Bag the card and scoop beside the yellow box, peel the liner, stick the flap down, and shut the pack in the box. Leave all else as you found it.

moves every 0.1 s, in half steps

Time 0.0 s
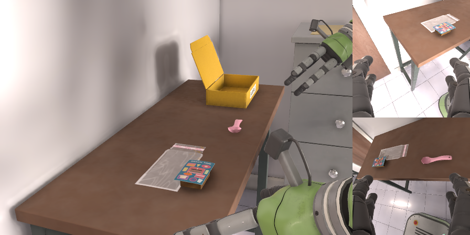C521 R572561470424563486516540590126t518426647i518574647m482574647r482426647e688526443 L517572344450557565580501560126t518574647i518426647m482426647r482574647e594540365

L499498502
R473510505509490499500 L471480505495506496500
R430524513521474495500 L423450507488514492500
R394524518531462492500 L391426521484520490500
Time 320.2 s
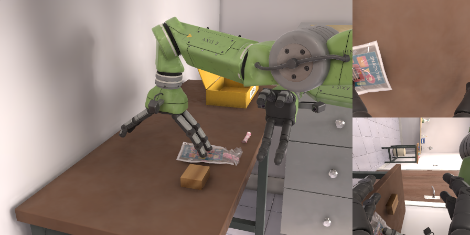C521 R546573425455514412492401489122t519429646i518567648m482567648r482431647e639560440 L491593451489599500407490537126t518601627i518399629m482397628r482602629e554531397

R501494503505526485500r500493500
R501498503506530483500t500498500
R501500504509534482500t500499500
R501502504509534482500t500499500
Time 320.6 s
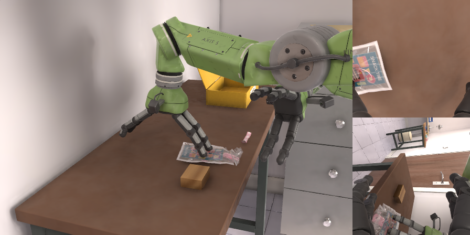C521 R545573426439525424477404487126t519426646i518574646m482573647r482426647e649562435 L491593451489599500407490537126t518601627i518399629m482397628r482602629e554531397

R501504504507534481500
R501504504507534481500
R501504503509534482500
R501506503509534482500e534492476 Le499500502
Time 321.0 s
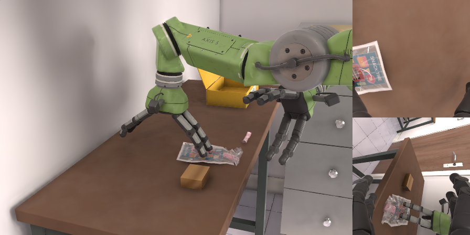C521 R545574428427538442461409489126t519426646i518574646m482574646r482426647e657563429 L491593451489599500407490537126t518601627i518399629m482397628r482602629e554530397

R501506503509534482500 Lm500501500
R501506503509534482500
R502510501507534481500
R502512501507534481500 Lm500499499
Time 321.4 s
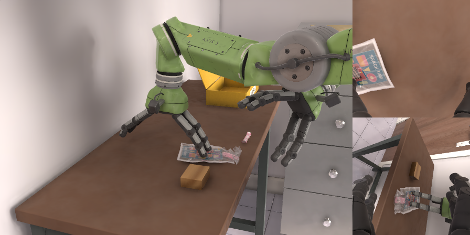C521 R545577429422551463447415496126t519426646i518574646m482574646r482426647e663561424 L491593451489599500407490537126t518601627i518399629m482400630r482602629e553531397

R504518501509534482500
R504520501509532482500 Lm500497498
R504522499509534482500
R505520498509534482500
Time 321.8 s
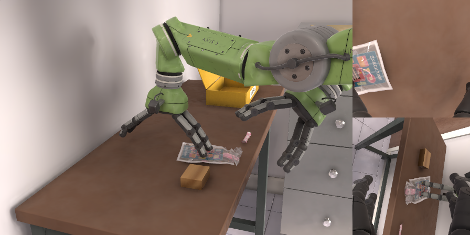C521 R545581430423561482437422504126t519426646i518574646m482574646r482426647e667560422 L491593451489599500407490537126t518601627i518399629m482397628r482602629e553531397

R507522498509534482500 Lm500501500
R505520498509534482500 Lm500501501
R505522498509534482500
R504520499509534482500
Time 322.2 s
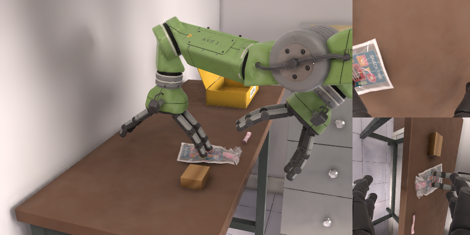C521 R546586430431572507429431518126t519426646i518574646m482574646r482426647e665558422 L491593451489599501408490537126t518601627i518399629m482397628r482602629e553531397

R504522499507534481500
R504522499507534481500
R511526500507524487500
R516534502
